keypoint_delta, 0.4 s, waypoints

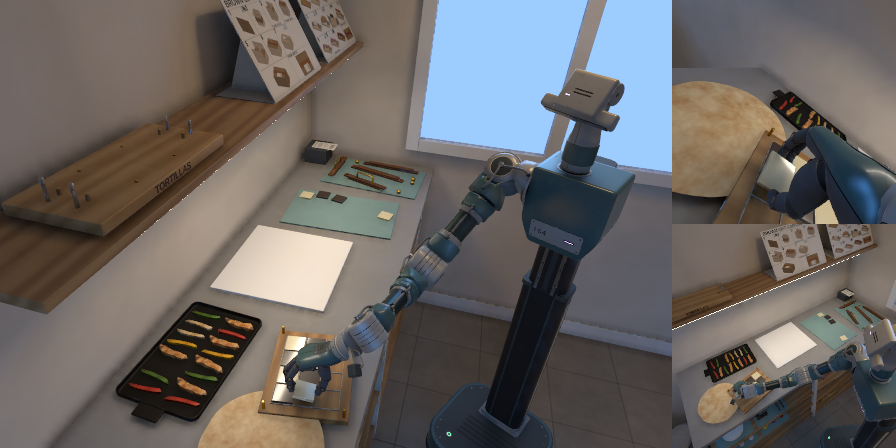R -41 946 758, -19 98 -8, -98 -18 11, 47, tips 15 16 124, 24 78 125, 6 78 125, -10 43 56, -22 42 51. Base. Camera 1009, 2 53 84, 100 -3 0

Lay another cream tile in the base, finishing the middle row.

R500505499486498501514503498t501514498i500493499m501494499r500499500l500500500 B500500500
